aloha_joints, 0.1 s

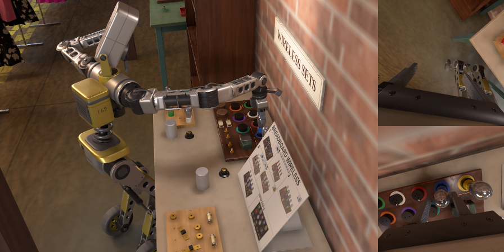R joints 103 54 -113 58 -80 79 -143, 541 -473 125, 8 -6 -100, -56 -83 0, 52. L joints 108 93 -91 128 -80 104 -143, 290 370 193, 0 0 -100, 0 -100 0, 110. Torso joints 374. Base. Camera -650 -1531 1216, 48 66 -58, 78 -63 -7
[1.893, 1.622, -1.593, 2.241, -1.394, 1.814, -2.500, 1.00, 1.797, 0.942, -1.979, 1.018, -1.399, 1.374, -2.502, 0.47, 0.374, 0.000, 0.000, 0.000]

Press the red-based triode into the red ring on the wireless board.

[1.893, 1.623, -1.593, 2.241, -1.394, 1.814, -2.501, 1.00, 1.880, 0.946, -1.959, 1.064, -1.411, 1.465, -2.471, 0.52, 0.374, 0.000, 0.000, 0.000]
